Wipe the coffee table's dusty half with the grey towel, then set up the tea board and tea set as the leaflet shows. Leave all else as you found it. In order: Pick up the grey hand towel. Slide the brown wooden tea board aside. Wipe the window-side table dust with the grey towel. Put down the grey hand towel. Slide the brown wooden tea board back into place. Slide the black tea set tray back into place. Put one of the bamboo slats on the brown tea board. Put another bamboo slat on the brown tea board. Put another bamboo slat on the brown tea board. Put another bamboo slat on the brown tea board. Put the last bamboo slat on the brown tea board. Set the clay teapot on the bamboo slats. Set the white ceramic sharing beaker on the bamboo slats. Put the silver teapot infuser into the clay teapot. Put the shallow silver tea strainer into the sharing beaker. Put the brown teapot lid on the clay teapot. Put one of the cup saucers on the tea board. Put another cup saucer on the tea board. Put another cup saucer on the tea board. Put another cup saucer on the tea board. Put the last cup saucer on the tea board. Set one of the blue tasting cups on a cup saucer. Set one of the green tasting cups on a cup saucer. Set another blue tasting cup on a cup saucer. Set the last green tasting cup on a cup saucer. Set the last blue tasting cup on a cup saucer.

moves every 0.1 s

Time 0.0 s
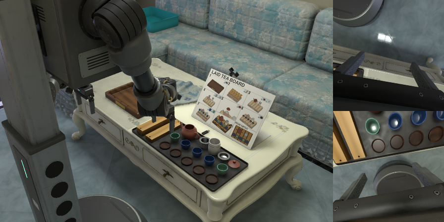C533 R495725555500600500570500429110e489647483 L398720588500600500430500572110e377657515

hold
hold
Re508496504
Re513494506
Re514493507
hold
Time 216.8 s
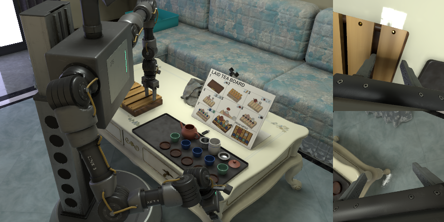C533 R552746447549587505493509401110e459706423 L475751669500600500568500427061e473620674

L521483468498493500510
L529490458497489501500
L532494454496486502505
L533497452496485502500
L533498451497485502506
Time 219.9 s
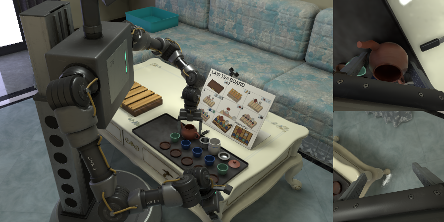C533 R552746447549587505493509401110e459707423 L530760590498598480600500491091e501667650

hold
hold
hold
L499487502
L496475505500500499504
L487467517
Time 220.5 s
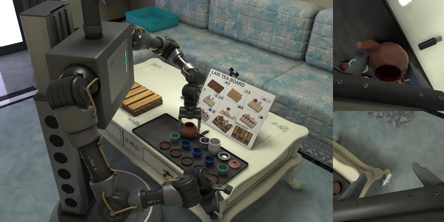C533 R552746447549587505493509401110e459707423 L529755590498598480600500491086e501664652

L477468530500500500500
L470475542
L466484545500499501500
L464491548
L463495548
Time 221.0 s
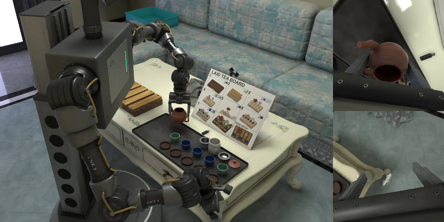C533 R552746447549587505493509401110e459707423 L515745610498598481600500492087e487645667

L464498549
L464498549
L464498549500499500500
L464498548
L464498549
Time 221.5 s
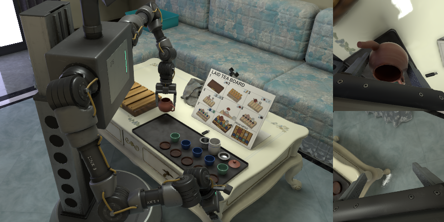C533 R552746447549587505493509401110e459707423 L496744634498598480600500493087e475623673

L464498549
L464498550
L463499549500499500500e493484500
L463498549e493488500
L463498549e495493500
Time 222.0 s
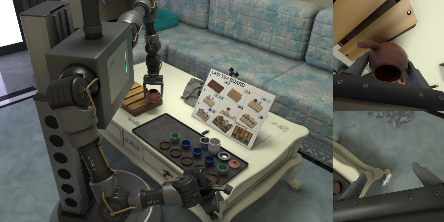C533 R552746447549587505493509401110e459707423 L478743659499598480600500494087e472612674

L463498549e496500501
L464499548
L464499548501499500500
L464499548
L464499549
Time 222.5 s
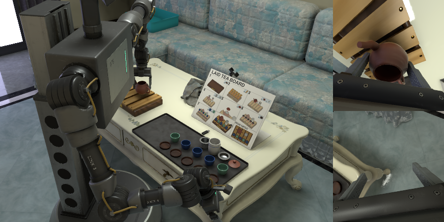C533 R552746447549587505493509401110e459706423 L460743683499598480600500495087e470615674

L463500549
L465501548501499500500
L468502545
L475506534
L482510521
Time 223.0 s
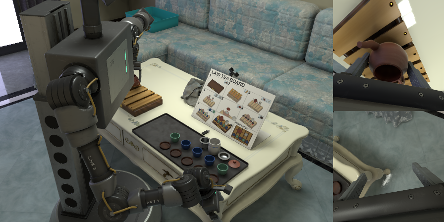C533 R552746447549587505493509401110e459706423 L443744706498598481600501495087e466637674

L491512510500500499500
L496511504
L499507501
L499503500
hold
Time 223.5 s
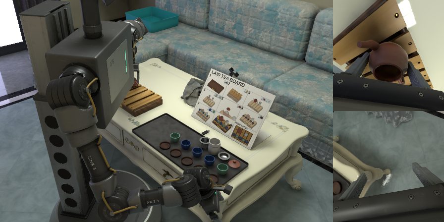C533 R552746447549587505493509401110e459706423 L441748709499598481600500495087e459646673

hold
L500500500500500500510
hold
L500499500
L500497500
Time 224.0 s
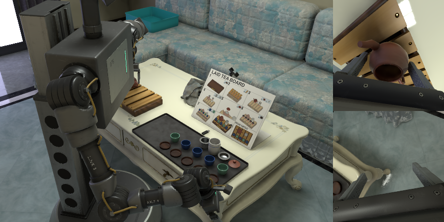C533 R552746447549587505493509401110e459706423 L440748709499598481600500495097e459646673

L501488500
L501477500e512472505
L502462499
L505454495
L515467483501502500500
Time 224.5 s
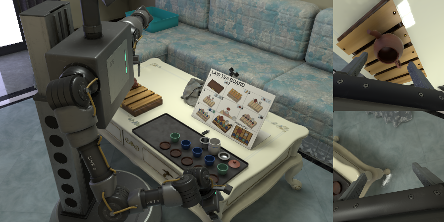C533 R552746447549587505493509401110e459707423 L442733708499598481600500495097e466631675

L525488467501504500497
L533504455500505500500
L535507453500506500497
L536507453501506500500
L535505455502506500500
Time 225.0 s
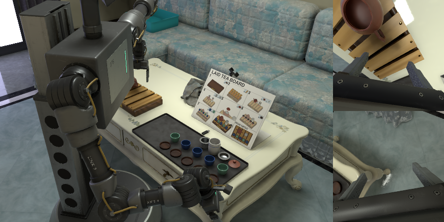C533 R552746447549587505493509401110e459707423 L459734686499599484599499486093e475609673

L535504455501506500500
L536504455501506500497
L536504454501506499500
L536503455502506499500
L536504454501506499500
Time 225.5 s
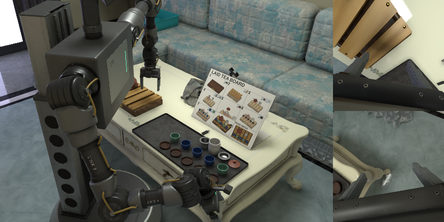C533 R552746447549587505493509401110e459707423 L477736663498599487597499475090e478604671

L536504454501505500497
L536504454501505500500
L536503455502505499500
L536504454502506499500
L535504454501506499500
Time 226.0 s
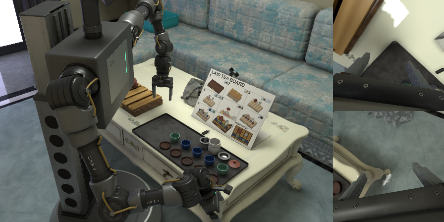C533 R552746447549587505493509401110e459707423 L495738640498599490594499466087e478612672

L535505454501506500500
L535504456502505500496
L535504455502506499500
L535504455502506499495
L535505454502506500500
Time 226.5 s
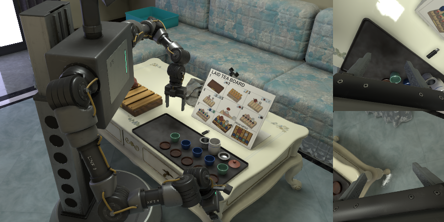C533 R552746447549587505493509401110e459707423 L513740617498600492590498457082e480644670

L535504455502506500500e539555467
L536504454502506500500e550536463
L536504454502506499497e553522462
L536504454502506499500e554513459
L535504455502506499500e553506457
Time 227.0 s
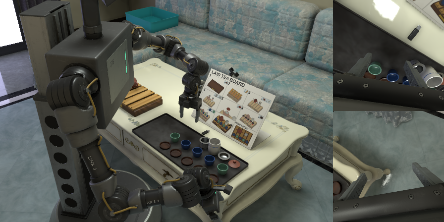C533 R552746447549587505493509401110e459707423 L531742594499600495585499447079e503662652

L536503455502505499500e550501456
L535503454502505499497e548497454
L535503455502506499500e545491453
L535504455502506499500e543486452
L534503456501505499500e539482451
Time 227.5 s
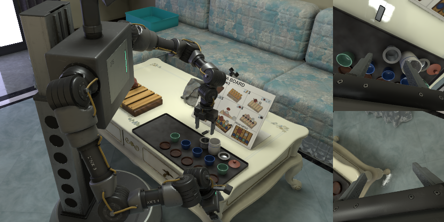C533 R552746447549587505493509401110e459707423 L549744571499600499580500439076e527660628

L532503459501505499500e534481452
L527502467501504499500e526483459
L519501476501503499500e518487469
L510500488e509492484
hold
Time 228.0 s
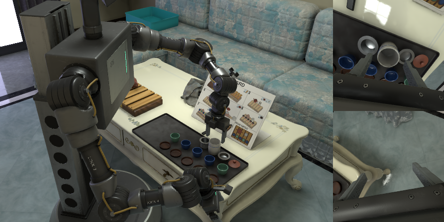C533 R552746447549587505493509401110e459707424 L559745559500600500576500435076e539652610

L500500500500500500500
hold
hold
L499510500
L499519500
L499523500
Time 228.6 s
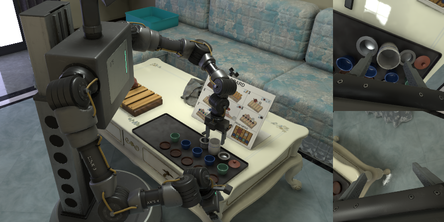C533 R552746447549587505493509401110e459707423 L559749559500600500576500435076e539654609

L499520500
L499512500
L499505500500500500478
L501501500
hold
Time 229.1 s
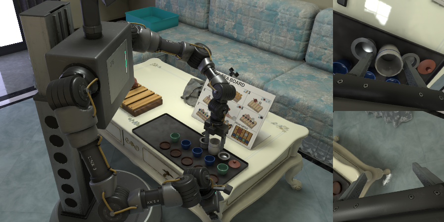C533 R552746447549587505493509401110e459707423 L559754559500600500576500435072e538657608

hold
hold
L500499500
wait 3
L500487500
L500473500
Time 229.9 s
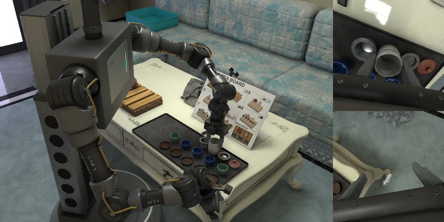C533 R552746447549587505493509401110e459707423 L559753559500600500576500435058e538657608

L500457500e508470508
L498449501e510458509
L491451512500501500500e505459518
L481462525e495470531
L471480538500501501500
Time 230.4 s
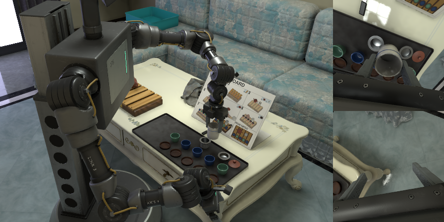C533 R552746447549587505493509401110e459707423 L555731563501600500576499435058e540640617

L466494545500501501500
L463502549500502501500
L463503548
L464503548
L463503548500501500500
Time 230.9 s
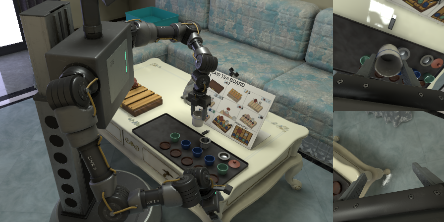C533 R552746447549587505493509401110e459707423 L538730586500600500574500433058e526639641

L463503548500502500500
L464503548
L464503548500502501500
L463503548
L463502548
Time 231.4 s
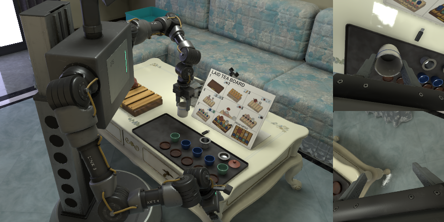C533 R552746447549587505493509401110e459707423 L519732610500600500572500431058e502635662

L464502548501501500500
L464502548500502500500
L464503548
L463503549500501500500
L464502547e446477512
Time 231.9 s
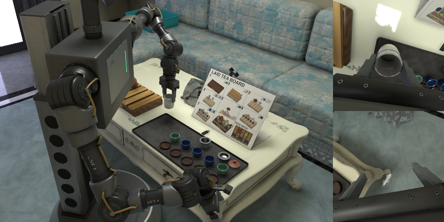C533 R552746447549587505493509401110e459707423 L501734635500600500571500429058e473625674

L464502548500502500500
L464502547
L463503548
L463503549501501500500e463483499
L464503548501502499500
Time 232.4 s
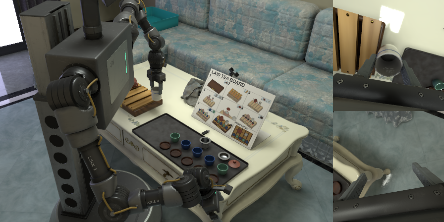C533 R552746447549587505493509401110e459707424 L483735659500600500569500428058e451614676

L464503547500502499500
L464505547500502500500
L467506544
L475508533e491501499
L483510523
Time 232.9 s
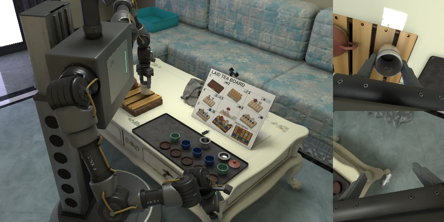C533 R552746447549587505493509401110e459707424 L466738681500600500567500426058e442611674

L492512511
L497511504
L500507500
hold
hold
